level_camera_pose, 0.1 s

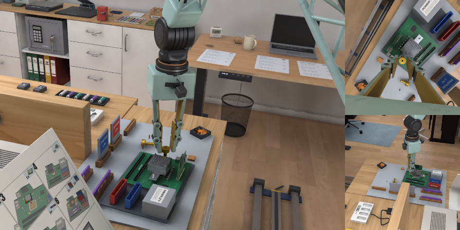R 21 583 963, 0 100 0, -97 0 -25, 31. Base. Camera 682, 3 45 89, 100 -7 0
R505646491500600500403500475031 B500500500

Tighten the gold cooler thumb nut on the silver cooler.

R505646491500600500418500443031
